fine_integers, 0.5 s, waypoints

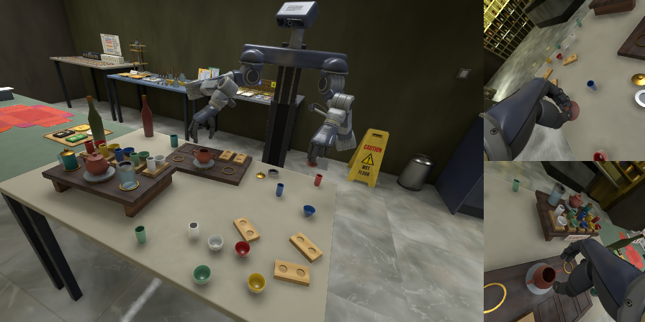R 458 -347 168, 0 0 -100, 61 -80 0, 52, tips 15 14 125, 24 80 126, 6 80 126, -10 41 64, -22 39 58. L 519 118 172, 0 0 -100, -87 50 0, 3, tips 16 -35 124, 24 -53 125, 6 -53 125, -10 -43 56, -22 -42 50. Base. Camera 1304 -78 560, -87 -9 -49, -15 98 9
45758,-34722,16831,29743,10036,-70,5157,1497,1367,12456,2396,8017,12581,609,8031,12562,-1024,4102,6441,-2183,3936,5776,51929,11785,17208,-15740,27183,6,303,1569,-3483,12409,2426,-5309,12511,602,-5262,12492,-971,-4326,5555,-2205,-4194,5043,0,0,0

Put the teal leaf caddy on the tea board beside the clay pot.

45663,-34634,16903,29706,10143,-104,5214,1495,1389,12457,2396,8102,12574,605,8038,12558,-1024,4004,6567,-2080,3936,5955,51865,11916,17191,-15738,27185,8,0,1632,-4417,12126,2264,-4925,12346,616,-4875,12264,-981,-4350,5549,-2142,-4109,5095,1287,-638,-595
